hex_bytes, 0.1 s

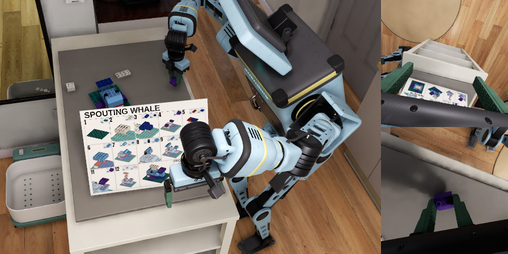R 10 1237 1386, 0 100 0, 74 0 -67, 30. L 59 916 594, 0 100 0, -95 0 -30, 110. Base. Camera 1296, 4 74 67, 100 -6 0

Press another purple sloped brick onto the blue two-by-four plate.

7CA7EC7627FF7F99C7FF0800800800800800800000800800800
